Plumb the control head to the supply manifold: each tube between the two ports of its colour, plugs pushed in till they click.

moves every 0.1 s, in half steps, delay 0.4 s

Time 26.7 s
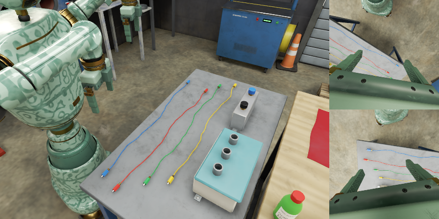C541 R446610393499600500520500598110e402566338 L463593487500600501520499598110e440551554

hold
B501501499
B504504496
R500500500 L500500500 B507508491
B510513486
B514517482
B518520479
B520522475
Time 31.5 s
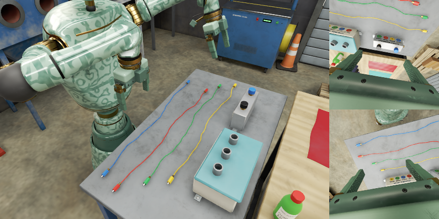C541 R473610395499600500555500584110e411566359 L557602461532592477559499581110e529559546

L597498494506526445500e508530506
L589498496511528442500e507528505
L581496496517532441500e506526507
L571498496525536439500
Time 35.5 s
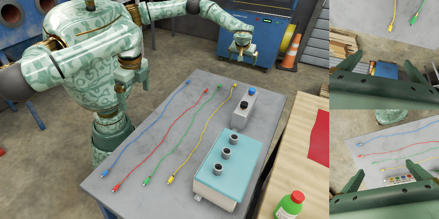C541 R473610395499600500555500584110e411566359 L600640508527587540417501555110e535576537

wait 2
R506512492498508498460 L500506500500500500460
R515526484493518497460 L500512500500500500460
R521540477489526496460 L500518500500500500460
R524546472487530495460 L500522500500500500460
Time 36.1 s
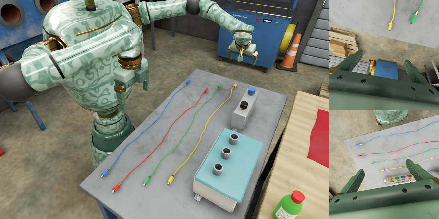C541 R473610395499600500555500584110e411566359 L600640509528587542417500555110e535576536

R526550471487534495462 L498524500500500500460
R528550469487534495500 L498524500500500500488
R528548469487534495500 L500524500
R526548471487534495500 L498524500
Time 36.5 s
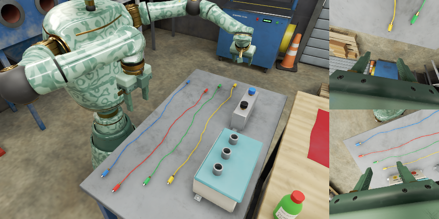C541 R475614392500600497562502579065e413568359 L600641509528587542417500555070e535577536

R526550471487534495500 L498524502
R526550469487532495500 L500524502
R526548469484532493500 L500524500
R526548471484532493500 L500522500
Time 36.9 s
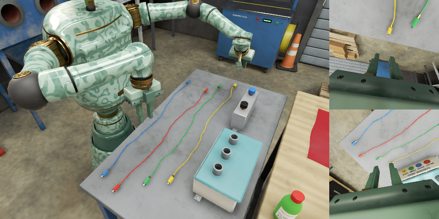C541 R481626385501599486581508558027e417573359 L600648509528586542417500555027e535580535

R524548472487534495500 L498524500
R524548472487534495500 L498524500
R526548469487534495500 L500524500
R524550470487532495500e530538516 L500524500
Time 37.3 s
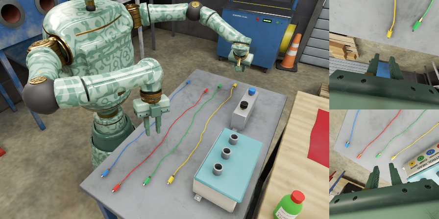C541 R487637378499597475593510535027e423578361 L600653509528587542417500555027e535583534

R524550472487532495500 L498522500
R522548472487534495500 L498522500
R524548472487534495500e539520528 L500524500
R525548474487532495500e540514532 L500524500
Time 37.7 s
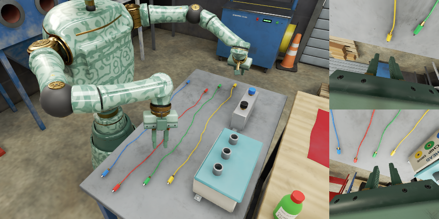C541 R493648371494594466599509508027e430584364 L600659509528587542417500555027e535586534

R521542477487528495500e536514531 L498522502
R516534480488524494500e529520526 L498516500
R511524485493518495500 L498510500
R508516490495510497500 L500506500
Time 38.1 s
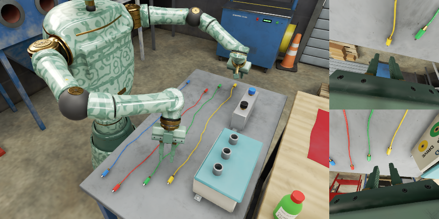C541 R497658366488591459599506486027e438591369 L600663509528587542417500555027e535590532

R505508497498504498500 L500502500
R500502500
hold
hold
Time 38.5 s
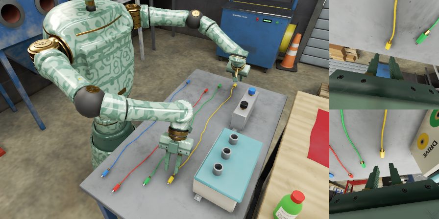C541 R501667361482587454594501465027e445595375 L600668509528587542417500556027e535592532

hold
hold
hold
L498498500
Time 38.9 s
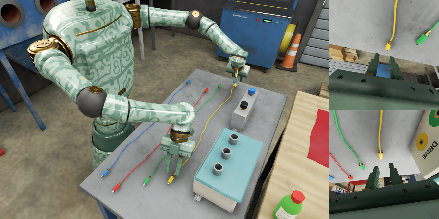C541 R502668360481587454593500462027e445596375 L600668509528587542417500555027e535593531

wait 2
R498512500500508500500 L497512503
R496526499500514500500 L493526506
R494538501500520500500 L492540508
R492542502500522500500 L492546508
R494540501500518500500 L495540503
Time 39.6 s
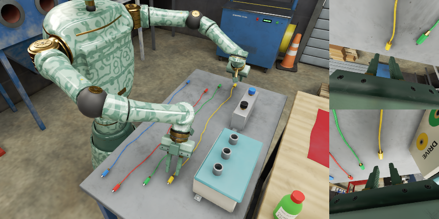C541 R502668360481587454592500462027e445596375 L600668509528587542417500555027e535592531

R496532501500512500500 L496530501
R498520500 L498518500
R500512500 L500508500
R500506502 L500504500
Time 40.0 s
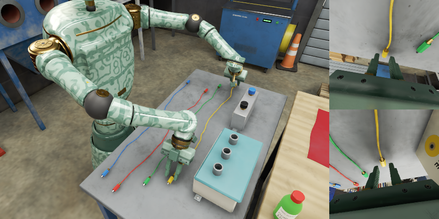C541 R501677360474587457586500449027e448601379 L598677510527587542417500555027e535597532

hold
hold
R500506502500500498473 L500504500498498500473
hold
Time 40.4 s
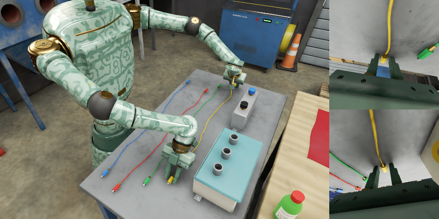C541 R501681360472586458584500445027e449605382 L598681510528587542417500555027e534600530

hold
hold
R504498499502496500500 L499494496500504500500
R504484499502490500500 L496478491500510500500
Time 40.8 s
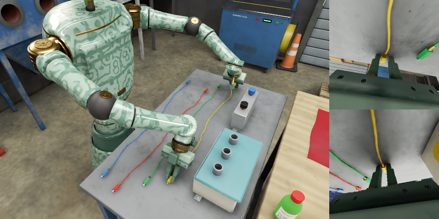C541 R500681360473586458584500445013e449605382 L598680510527587542416500555014e534600530

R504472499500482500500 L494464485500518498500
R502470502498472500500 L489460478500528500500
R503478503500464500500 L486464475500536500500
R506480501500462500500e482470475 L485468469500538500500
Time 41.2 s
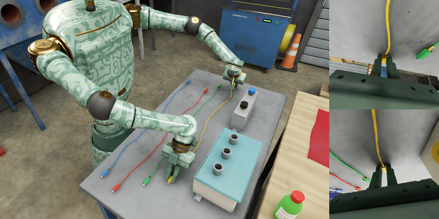C541 R501680360473587458585500447013e449605382 L598680510528587541417500556013e535599530

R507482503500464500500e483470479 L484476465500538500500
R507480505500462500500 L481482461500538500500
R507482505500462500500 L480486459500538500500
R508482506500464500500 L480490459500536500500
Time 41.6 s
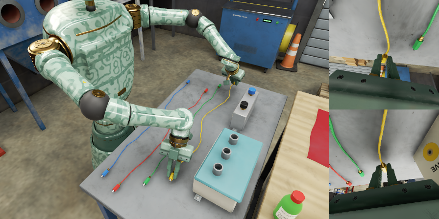C541 R502675360484587453594500467015e446600377 L595672505537586534432500573015e535592537

R510482508500464500500 L480494457500536500500
R510484510500462500500 L478496458500538500500
R511486512500462500500 L476494456500538500500
R511490514500462500500 L476494458498538500500
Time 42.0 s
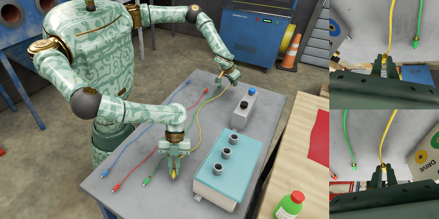C541 R504671361498587450600500495013e442594372 L591668496545586522456500590013e535588540

R514492515500462500500 L478496458498538500500
R516494517500462500500 L478496458500538500500
R518496514500462498500 L476496456500538500500
R517500512500462498500 L476496456500538500500
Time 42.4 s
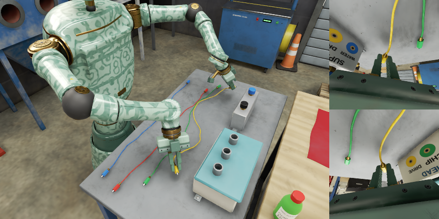C541 R507668363511587451597500523013e438591369 L587667487550586509482500598013e535587542

R517504511500462500500 L476498456500538500500
R518508508500462500500 L478500456500538500500
R517510502500464500500 L482506457500538500500
R514512499500464500500 L488512458498538500500
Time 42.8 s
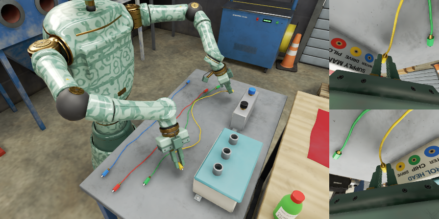C541 R510667366525586456587500550013e435590367 L582667477550587494511500599013e535586542

R512514497500466500500 L500518463498534500500
R514516497500472500500 L512522473500528500500
R519512492500482500500 L520522481500518500500
R522508487 L523514484
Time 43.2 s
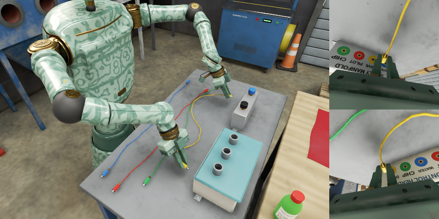C541 R514669367536587465569500572013e433591365 L577668468546587481539500592013e535587541

R518506488502498498500 L518506490
R509502494 L509500496500500498500
R502498500500500500500
L498498500
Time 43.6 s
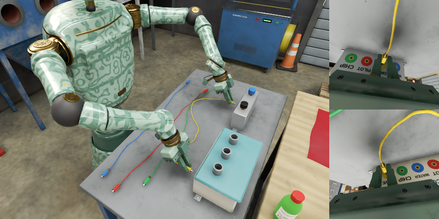C541 R518673366541587472555500583013e432593365 L580672462542587472555500584013e535590538

hold
hold
R498498500
hold
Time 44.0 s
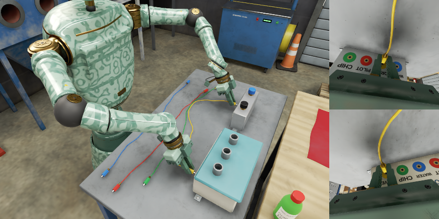C541 R520673365542587473555500584013e433595365 L582673461542586472555500584013e535591536

R502498498 L502500500
R507500496 L505502497
R511502495 L509502494
R511500493 L511500493
R511500493 L513498493
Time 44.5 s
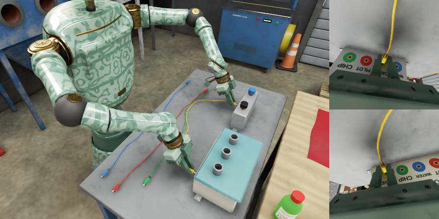C541 R520673365542587473555500584013e433595366 L582673461542586472555500584013e535591536

R512500491 L512498491
R514498491 L516498490
R520498487 L520498487
R523498484 L521498485
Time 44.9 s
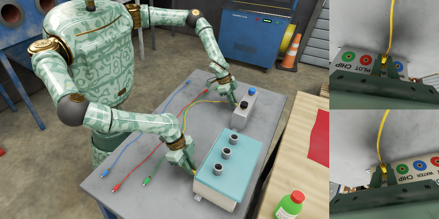C541 R522673364542587473555500584013e434595367 L584673460542586472555500584013e535592534

R527498482 L525498482
R528498479 L525500482
L521500485
hold
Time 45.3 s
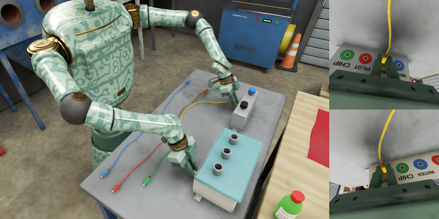C541 R523674363540588474555500583013e436596368 L586673459541587473555500584013e535593531

hold
R512498491 L512500491
R503498497 L503500497
R498498500 L498500500
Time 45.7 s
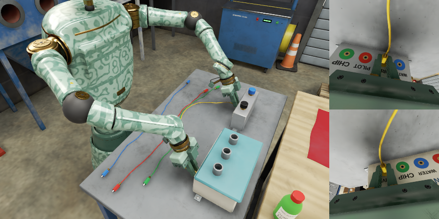C541 R524673362540588474555500583013e438596369 L587673458540588474554500584013e535593529

R496498501 L496500501
R496498501
hold
hold
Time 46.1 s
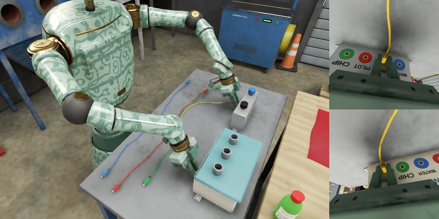C541 R524674362541587473555500583013e437596368 L587673458541587473555500584013e535593531

R496498501498500500514 L496498501500500500514
hold
hold
hold
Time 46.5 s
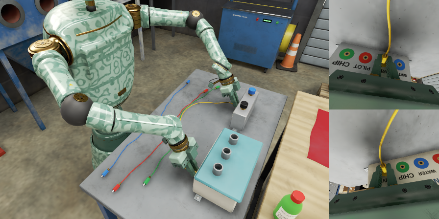C541 R524674362542587473555500584013e436596368 L587673458542586472555500584013e536592532

R493488504 L497490505
R482466510 L488474509
R472454513500508498500 L481462517500496500500
R470458511500522498500 L476458522500490500500
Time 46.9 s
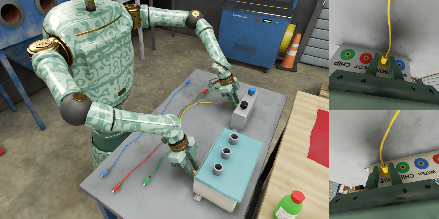C541 R524673362542587472555500584027e436596368 L586673458542586472555500584027e535592532

R470468505502532500500 L480462529500482500500
R469474501502536502500 L483470533500476500500
R465482500500536502500 L484478537500474502500
R463486498498534500500 L485484540500474502500
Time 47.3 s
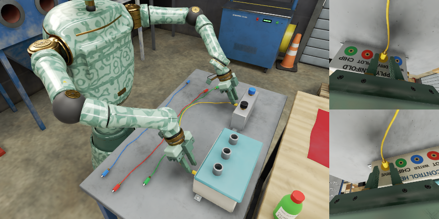C541 R520667364541586470558500581027e433591365 L583668461543586473553500585027e535589535

R460492497500536500500 L488490544500474500500
R459498493500536500500 L492498545500474500500
R459502491500536500500 L492502545500472500500
R459504491500536500500e495504497 L492504545500472500500
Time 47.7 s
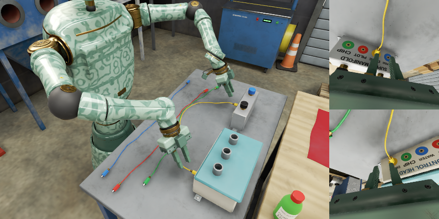C541 R514662364533587462575500566027e432586365 L580662467546586480540500592027e535584541

R459504493500536502500 L490504545500474500500
R459506493500536502500 L490506547502474502500
R459506493500536500500 L492506547502474502500
R459508493500536500500 L492506545500474500500
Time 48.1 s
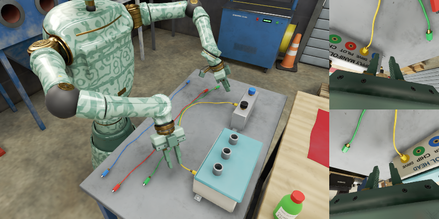C541 R504661363521586454592499540027e431585364 L578661478550586490518501598027e534583546

R459508493500536500500 L490508545500474500500
R460508495500536500500 L492508545500474500500
R460510495500536500500 L492510545500474500500
R460510495500536502500 L490510545500474500500
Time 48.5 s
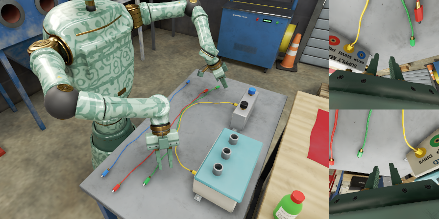C541 R495663361507586450599500514027e430585364 L576663488550587501498500600027e534583550

R462508494500534500500 L491508543500474500500
R468506495500528500500 L492508537500478502500
R475506498500522500500 L492506528502484502500
R481504498500516500500 L494504520502488500500
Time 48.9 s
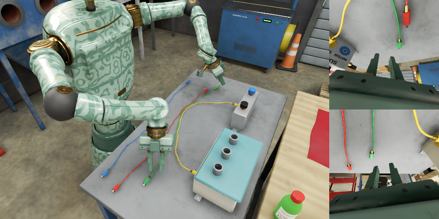C541 R488665360496586450600499490027e430586363 L575665496549587509481500598027e533583554

R489502498500510500500 L496502511500492500500
hold
hold
hold
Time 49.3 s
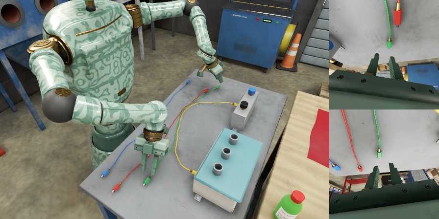C541 R481667359484586452595500468027e428587363 L573666505546587518464500593027e532584557

hold
R496512501500506500500 L498514502500494498500
R494528501500516500500 L499530504500486498500
R494544501502524500500 L497542505500478500500
R496550501502526500500 L497548503500476500500
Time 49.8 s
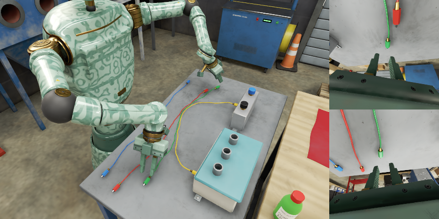C541 R480667359483586453594500465027e428588362 L573667506546587519462500593027e532584557

R496544501500520500500 L497544503500480500500
R496534501500514500500 L498534502500488500500
R498524500 L498522500
R498516500 L500514500500498498500
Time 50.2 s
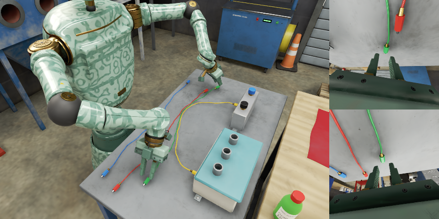C541 R479672359478587455589500455027e430592364 L573672506544587523454500589027e533587554

L500506500
hold
hold
R498506500500500500473 L500506500500502502472
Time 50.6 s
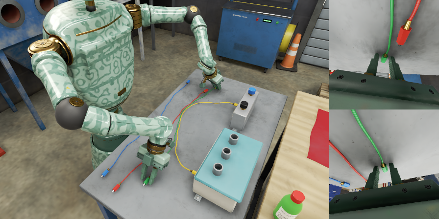C541 R478681359472587458584500445028e432598366 L572680507542587528444500583028e534592550

hold
R500506500 L502506500498500500500
hold
R506496499500496500500 L501498494498502500500
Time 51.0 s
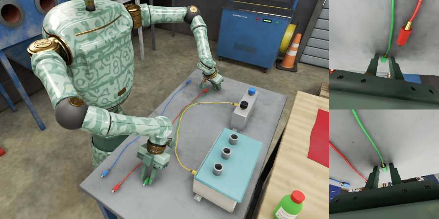C541 R478681359473587458584500445027e433598366 L572680507542586528444500583027e534592549

R511480502500490498500 L499482486500506500500
R516466507500482498500 L497466478500514500500
R518462508500472500500 L493456471500522500500
R523466511500464500500e497480497 L491460461500526500500
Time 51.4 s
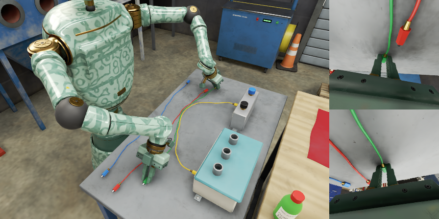C541 R478681360472586458584501445013e433598366 L572680507542586528444500583013e534592549

R530470514500462500500 L493466452500528500500
R532476515500462500500 L492474448500530500500
R535482519500462500500 L489482445500530500500
R536486521500462500500 L489488445500528500500
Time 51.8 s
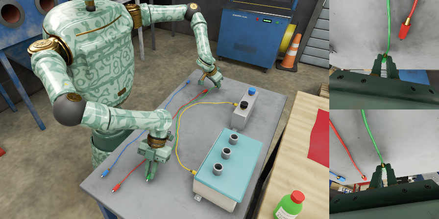C541 R482674361480587454592500460013e433594365 L571673501545586523455500589013e534589549

R537488520500462500500 L489492443500530500500
R537492520500462500500 L489496443500530500500
R538494522500462500500 L488496441498530500500
R538496522500462498500 L487496443498528500500
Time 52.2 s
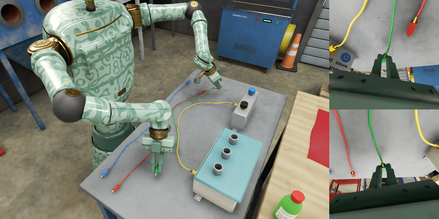C541 R489670364494587451599500488013e433590365 L569669490549586513475500597013e534586546

R538496522500462498500 L487496443500528500500
R536496523500462500500 L489496443500530500500
R536494523500462500500 L489496443500530500500
R538496524500462500500 L487496443500528500500
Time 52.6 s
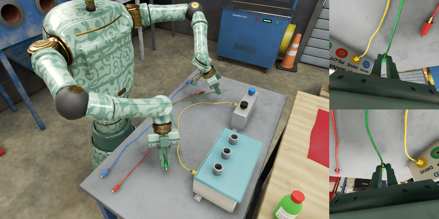C541 R497668368506587451599501513013e435588367 L567668479550586503494500600013e535585541

R538496524500462500500 L487496443500528500500
R538498522500462498500 L487498443498528500500
R539502520502462498500 L488498441498530500500
R539508518500462500500 L493504444500530500500
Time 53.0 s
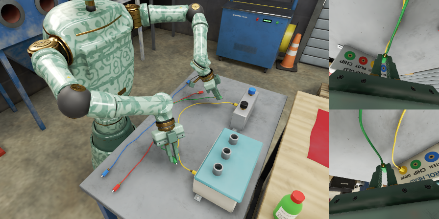C541 R506668373522587455590500544013e437588368 L564667465549587491519500598013e535585535

R536512512500462500500 L500514447500530500500
R532518505500466500500 L509522457500524498500
R528522496500472498500 L518526469500518498500
R524520490500482498500 L524520480498512500500
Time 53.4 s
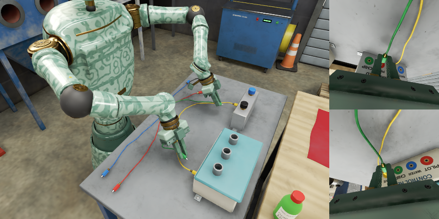C541 R515668378534587463574500568013e438589368 L562667452546587480540500592013e535586528

R523512484500492500500 L524510486
R518504488 L514502491
L505500497
R500500500
